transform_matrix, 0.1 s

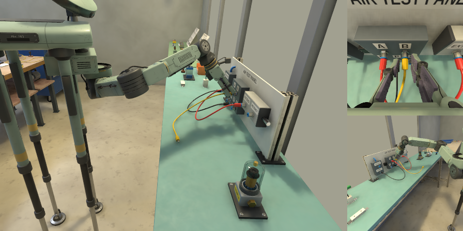R 809 -265 167, 60 -23 -76, -36 -93 0, 30. Base. Camera 189 -1082 503, 34 83 -44, 93 -36 5
matrix: 0.711 -0.361 0.603 0.809 -0.275 -0.933 -0.234 -0.265 0.647 0.000 -0.763 0.167; gripper: 0.030
base: 0.000 0.000 0.000

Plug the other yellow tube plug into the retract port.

matrix: 0.713 -0.362 0.601 0.808 -0.276 -0.932 -0.234 -0.264 0.645 0.000 -0.764 0.169
